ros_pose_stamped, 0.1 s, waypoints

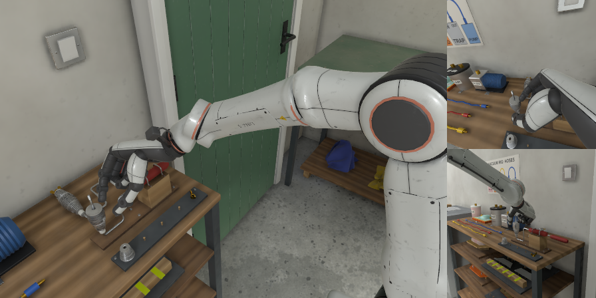R 689 16 132, 15 64 -75, 97 -23 1, 21, tips 21 37 177, 22 96 178, 8 62 105, -14 57 93, -30 56 84. Camera 204 350 696, 38 -69 -62, -88 -47 -2
pose: {position: {x: 0.6885, y: 0.0155, z: 0.1316}, orientation: {x: -0.732, y: -0.583, z: -0.278, w: 0.217}}
gripper: {position: 0.0210}
thumb: {thumb_x: 0.0215, thumb_y: 0.0366, thumb_z: 0.1766}
index: {index_x: 0.0219, index_y: 0.0962, index_z: 0.1780}
middle: {middle_x: 0.0085, middle_y: 0.0615, middle_z: 0.1050}
ring: {ring_x: -0.0138, ring_y: 0.0569, ring_z: 0.0934}
little: {little_x: -0.0300, little_y: 0.0557, little_z: 0.0844}

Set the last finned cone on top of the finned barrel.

pose: {position: {x: 0.6395, y: 0.0202, z: 0.0951}, orientation: {x: -0.756, y: -0.550, z: -0.287, w: 0.211}}
thumb: {thumb_x: 0.0215, thumb_y: 0.0356, thumb_z: 0.1766}
index: {index_x: 0.0216, index_y: 0.0968, index_z: 0.1779}
middle: {middle_x: 0.0092, middle_y: 0.0619, middle_z: 0.1045}
ring: {ring_x: -0.0139, ring_y: 0.0570, ring_z: 0.0936}
little: {little_x: -0.0299, little_y: 0.0556, little_z: 0.0846}
